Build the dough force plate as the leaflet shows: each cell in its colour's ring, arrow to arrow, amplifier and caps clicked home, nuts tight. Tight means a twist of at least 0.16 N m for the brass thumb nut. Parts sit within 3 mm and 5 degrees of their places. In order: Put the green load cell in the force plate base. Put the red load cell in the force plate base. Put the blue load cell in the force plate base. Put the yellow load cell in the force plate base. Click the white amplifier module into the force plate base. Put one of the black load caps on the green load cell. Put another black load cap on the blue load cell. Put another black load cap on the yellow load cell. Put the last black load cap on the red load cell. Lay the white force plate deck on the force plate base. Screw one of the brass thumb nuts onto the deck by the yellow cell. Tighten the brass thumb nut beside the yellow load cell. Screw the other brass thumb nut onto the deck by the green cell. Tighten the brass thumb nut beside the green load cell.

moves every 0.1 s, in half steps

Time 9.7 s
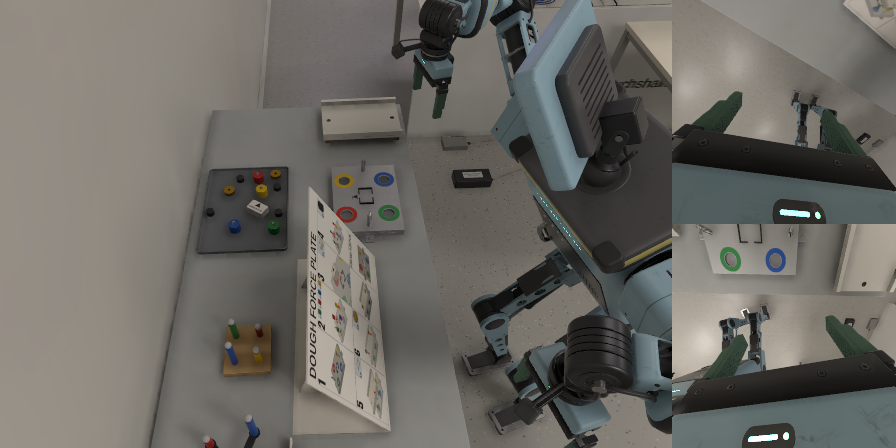C550 R557681501499600500472500596110e610646553 L580687313500600500470500596110e655640295

hold
R500494500e485516510 L500494500e502490503
R501478502e464526518 L500478500e506468510
R501464502499500503500e460516518 L501462502e509450514
R501460502e470496512 L501456502e507444512
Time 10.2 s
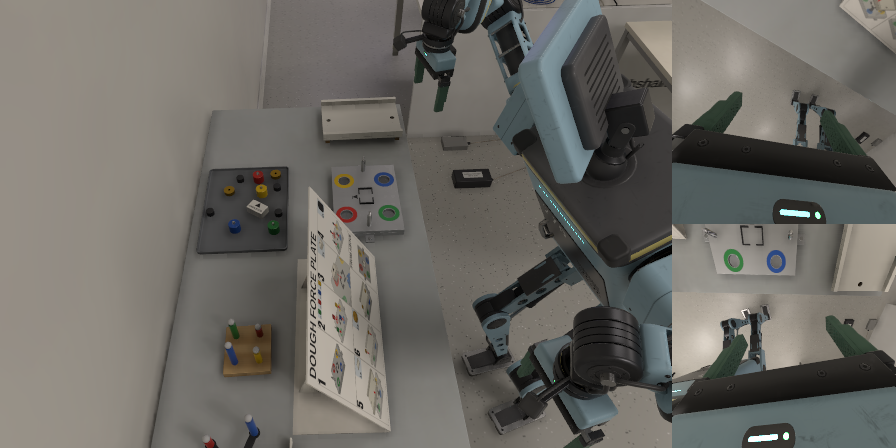C550 R557675501498600499472500596110e605649556 L580681313499600500470500596110e656634297

R500466500e478486507 L500466500e504454510
R497480499501500497500e482492502 L499484498e500472507
R497496499e488502500
Re496504500
L500498500
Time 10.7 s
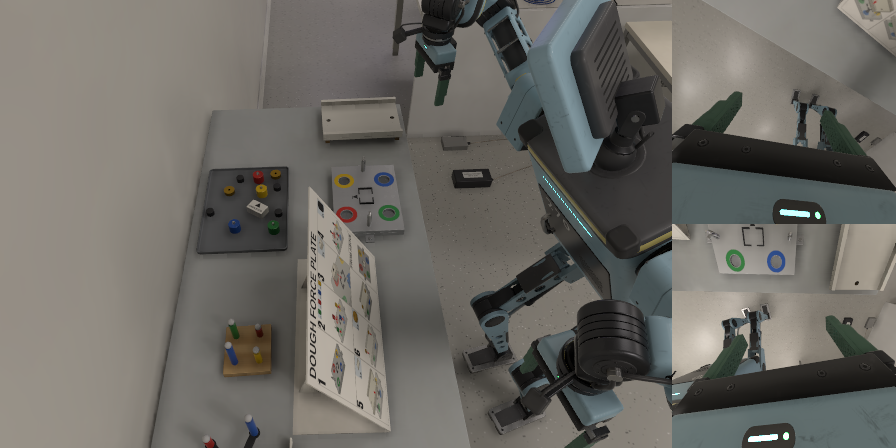C550 R557672501499600500471500596110e601648557 L580678313500600500470500596110e656627299

L500498500
hold
hold
B500497502
B501493505
B501489507
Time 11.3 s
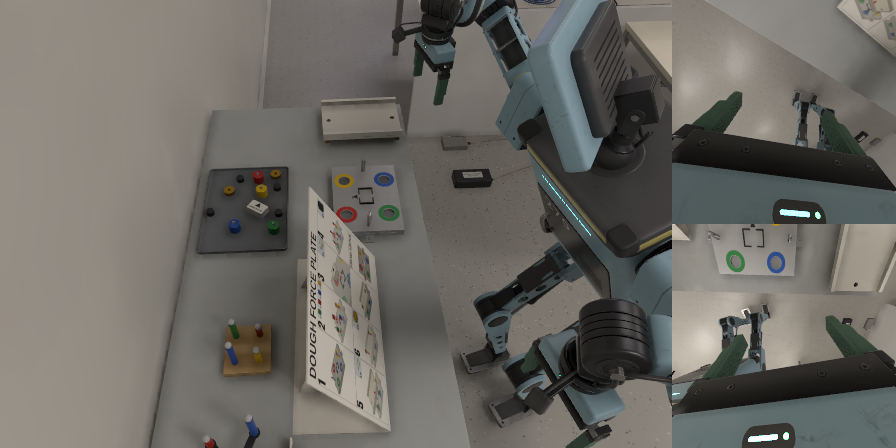C550 R556672501499600500471500596110e600647558 L581678314500600500470500595110e656627300

B502486509
B502483511
B502480513
B503477515
B503474517
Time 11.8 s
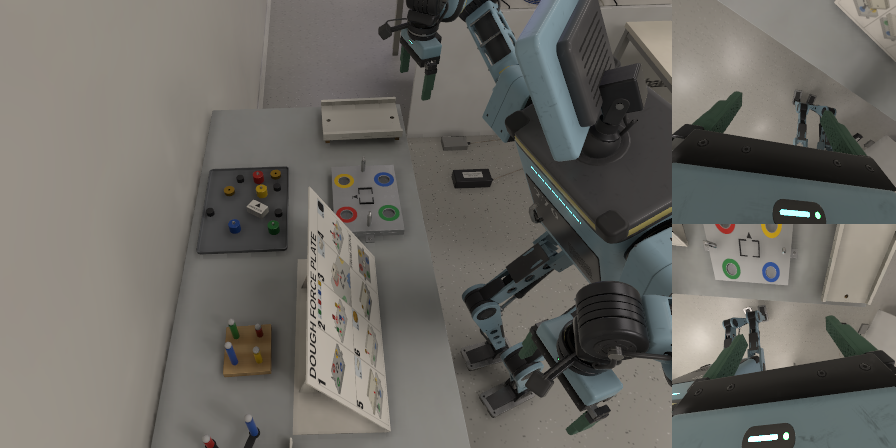C550 R548672506499600500466500594110e590647564 L582678320500600500465500594110e658627309

B503472518
B504470519
B505468521
B505466523
B504464524
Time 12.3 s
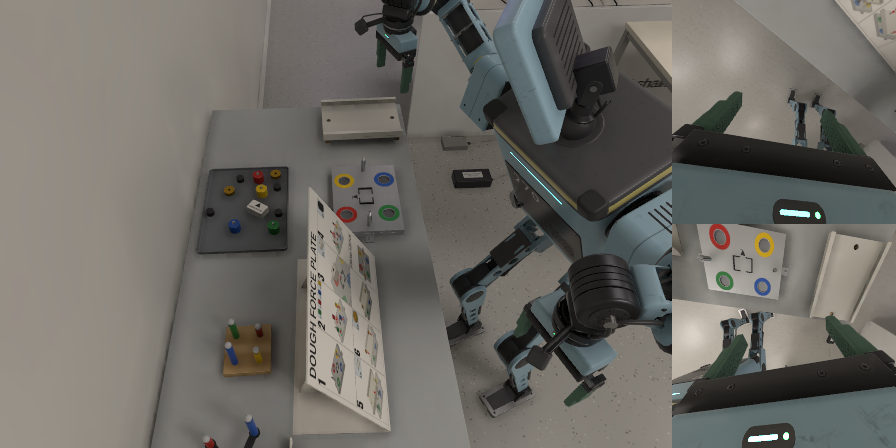C550 R534672513499600500459500591110e572647574 L583678330500600500458500591110e660627325

B504463524
B505462524
B505461525
B505461526
B505461526
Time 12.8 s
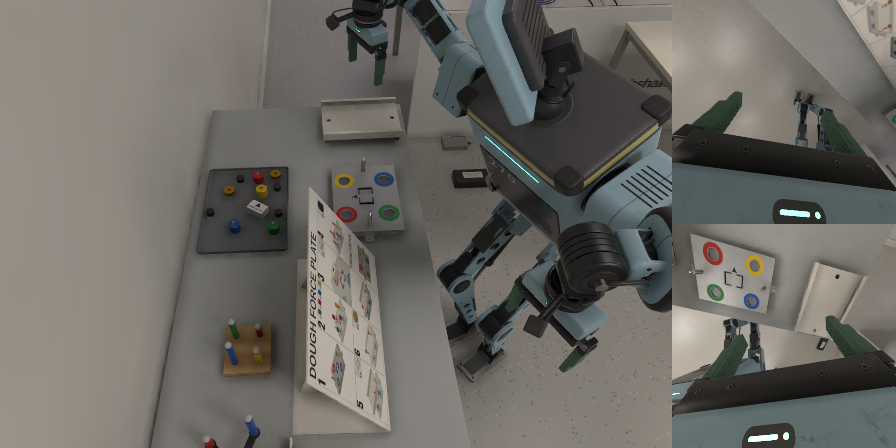C550 R519672519500600499451500587110e550647584 L583678341500600500450500587110e661627344

B505462525
B505463524
B505464523
B505464523
B504466522
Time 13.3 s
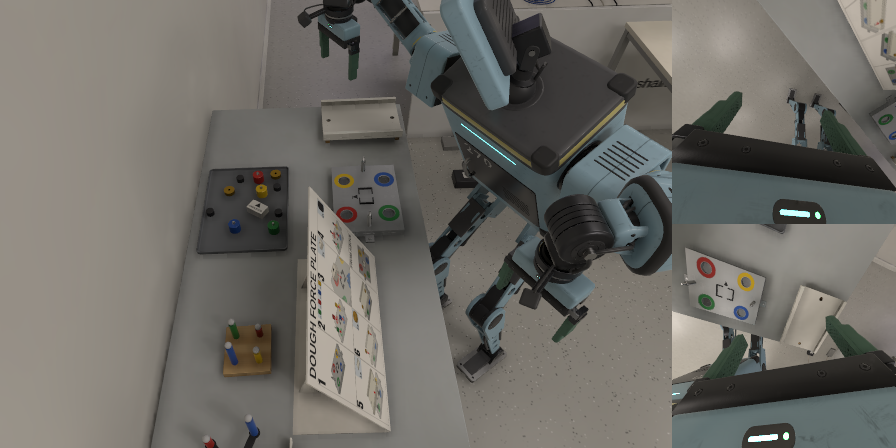C550 R501672525500600499443500582110e527647591 L583678354500600500442500581110e659627363

B504468521
B504471519
B504473518
B503476516
B502478514
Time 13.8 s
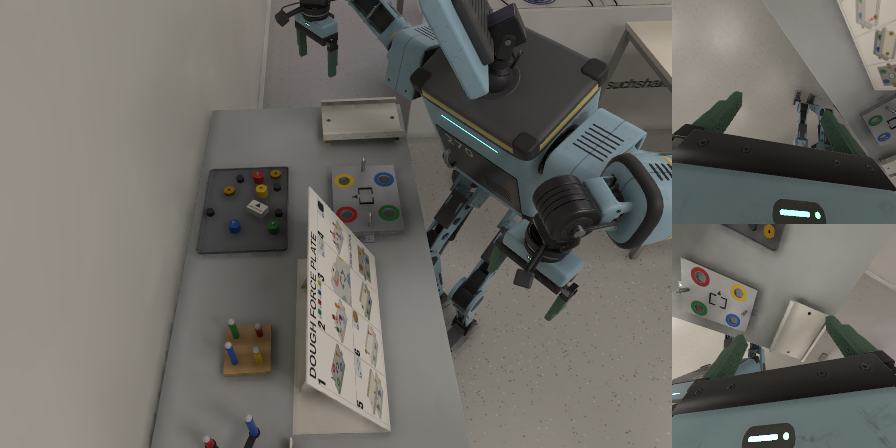C550 R488672528500600499437500578110e509647596 L581678363500600500436500577110e657627378

B502481512
B502485510
B501488508
B501491506
B501495504
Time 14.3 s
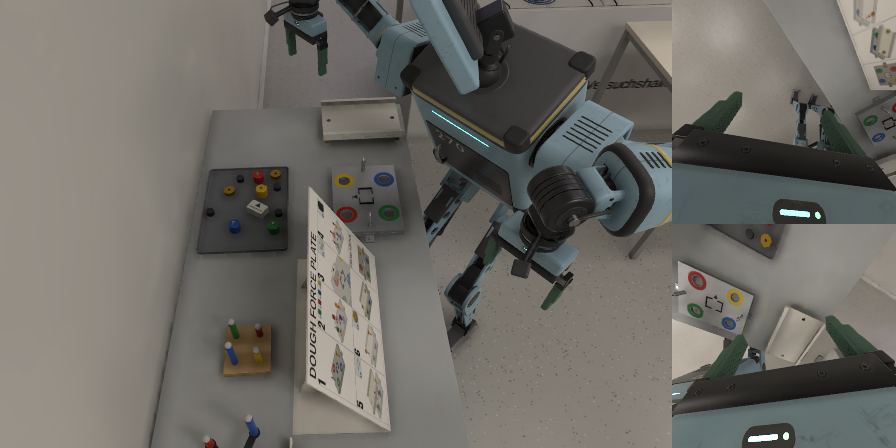C550 R483672529500600499435500576110e500647598 L581678367500600500434500575110e656627385

hold
hold
hold
hold
hold
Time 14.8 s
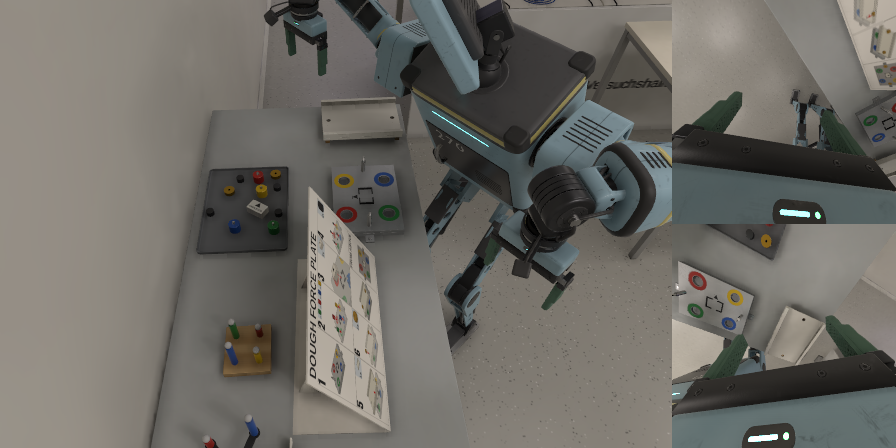C550 R483672529500600499434500576110e500647598 L581678367500600500434500575110e656627385

hold
hold
hold
E510509
E534528
E561551
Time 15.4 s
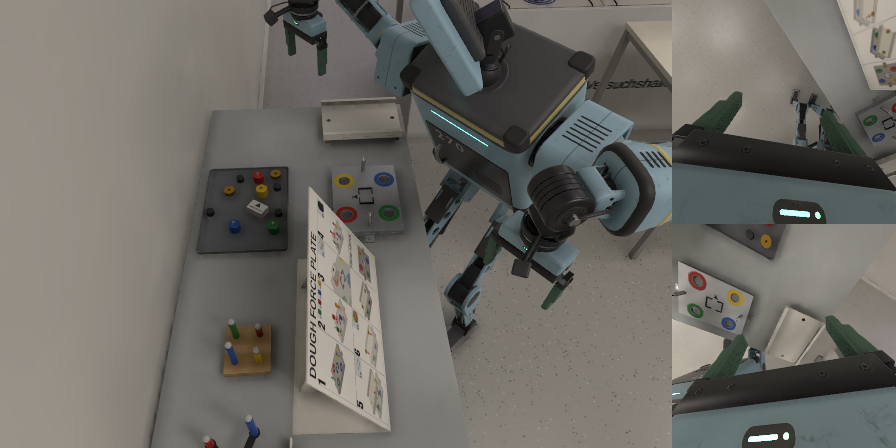C550 R483672529500600499434500576110e500648598 L581678367500600500434500575110e656627385

E576564
E569559
hold
hold
hold
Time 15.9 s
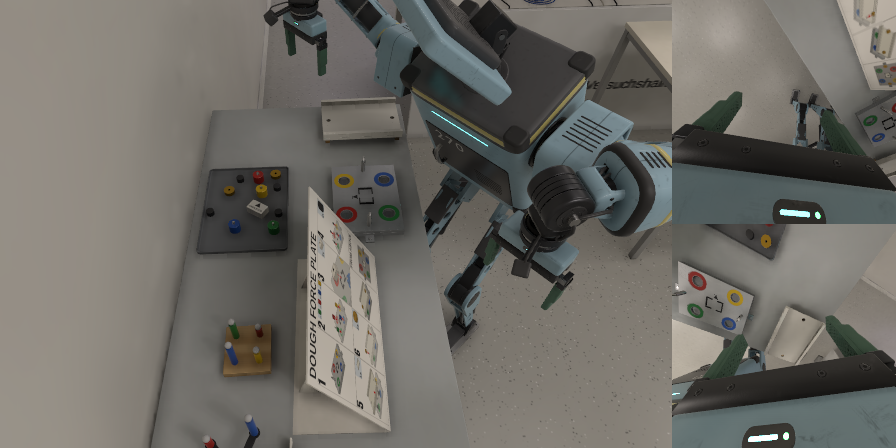C550 R483672529500600499434500576110e500648598 L581678367500600500434500575110e656627385

hold
hold
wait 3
R498500500500502500500
R496502501498506500500
R491506504495510497500
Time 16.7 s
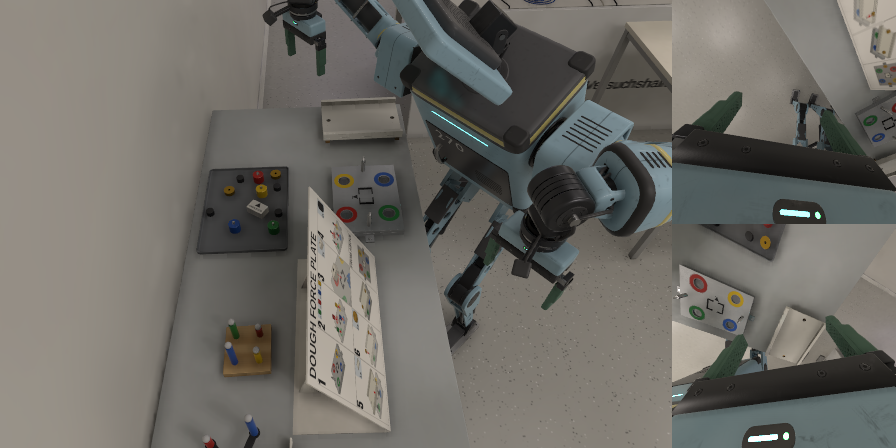C550 R482672529500600498437501577110e500648598 L581678367500600500434500575110e656627385

R486508507493516496500
R484510507491520494500e500522510
R480512506492524492500e499524512
R476516507490530492500e495534511
R472522504488534489500e494542511
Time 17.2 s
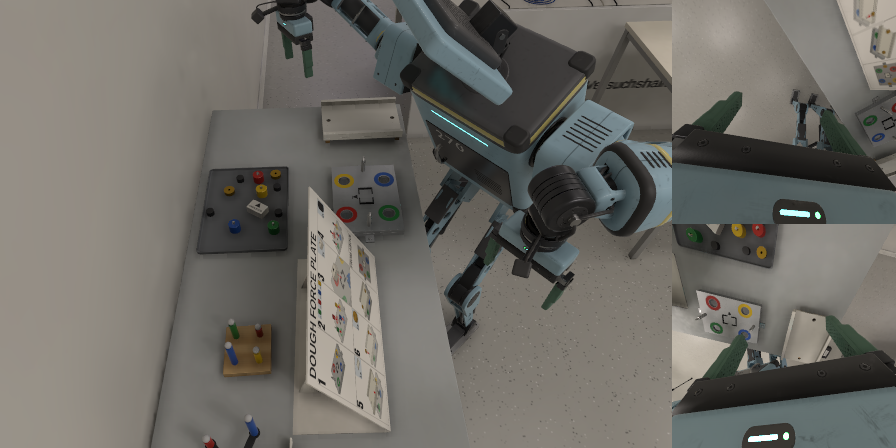C550 R477676531506599488457513589110e499656601 L581678367500600500434500575110e656627385

R471526502487536487500e490548508
R469528499487538485500e487554505
R468532495487538483500e485552501
R466538488488540479500e481556494
R467542482491540477500e474560488
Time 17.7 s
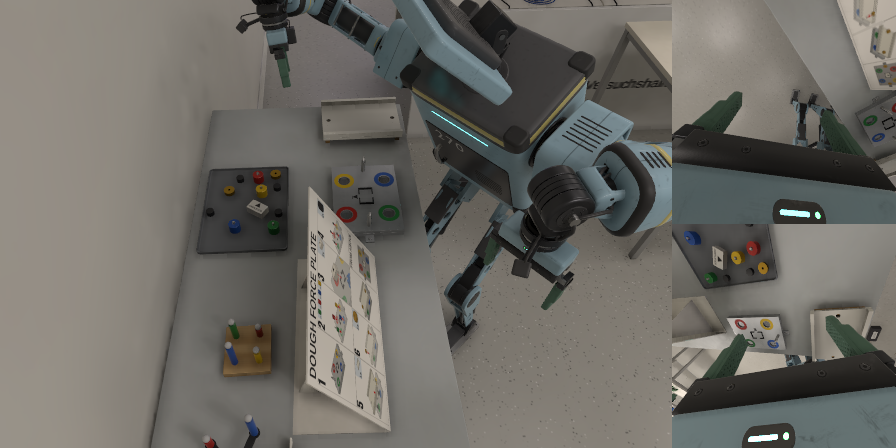C550 R468685529516595473495528596110e495670601 L581678367500600500434500575110e656627385

R469544473493540476500e474560480
R469546463495538474500e470558471 Le498498500
R472548453498536473500e469556466
R474546441500536473500e465552455
R478544432504534472500e463546447
